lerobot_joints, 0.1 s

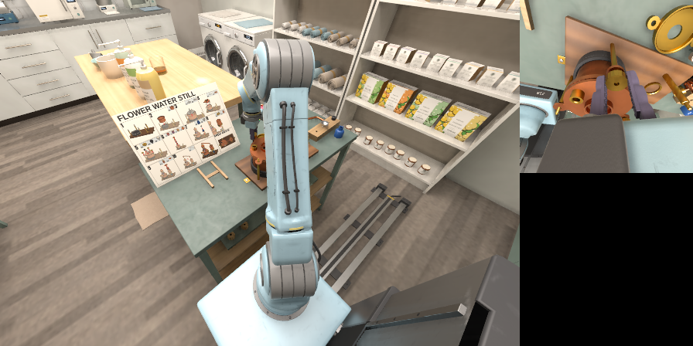R joints 36 31 9 96 -22 62 -74, 514 -263 139, 1 0 -100, 53 -85 0, 26. Torso joints 418. Base. Camera 0 134 643, 50 -43 -75, -65 -76 0
{"j1.pos": 36.3, "j2.pos": 31.3, "j3.pos": 8.7, "j4.pos": 96.1, "j5.pos": -21.9, "j6.pos": 61.7, "j7.pos": -74.0, "grip.pos": 36, "t1.pos": 417.8, "forward.pos": 0.0, "left.pos": 0.0, "turn_left.pos": 0.0}

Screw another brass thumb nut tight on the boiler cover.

{"j1.pos": 31.1, "j2.pos": 31.8, "j3.pos": 2.0, "j4.pos": 95.0, "j5.pos": -17.7, "j6.pos": 62.5, "j7.pos": -51.1, "grip.pos": 1, "t1.pos": 417.9, "forward.pos": 0.0, "left.pos": 0.0, "turn_left.pos": 0.0}
